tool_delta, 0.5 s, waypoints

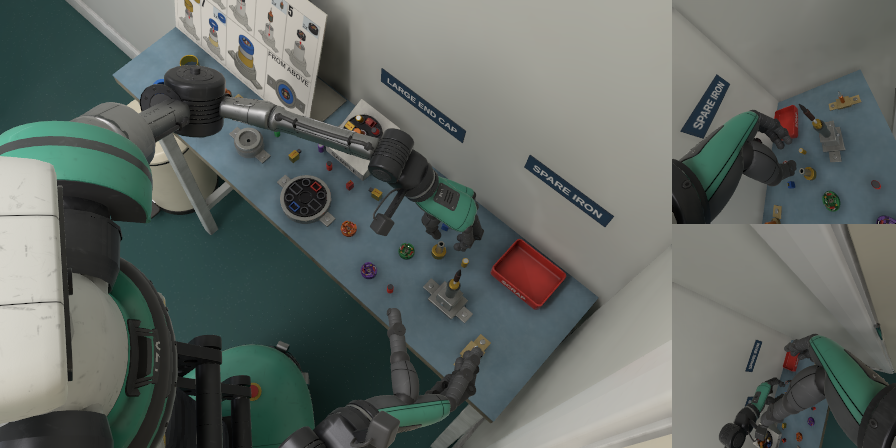R 95 788 203, 24 22 95, 84 44 -32, 96, tips 15 -12 123, 21 106 124, 4 106 125, -13 107 122, -28 104 102. L 160 1039 443, 6 100 -1, -94 6 35, 25, tips 15 -27 124, 24 -66 125, 6 -67 126, -10 -41 64, -22 -40 58. Base. Camera 1166, -3 91 41, 100 3 0

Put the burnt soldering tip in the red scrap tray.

R500500500 L549470430501501502501t500500500i500500500m500500500r500501502l500500501 B500500500
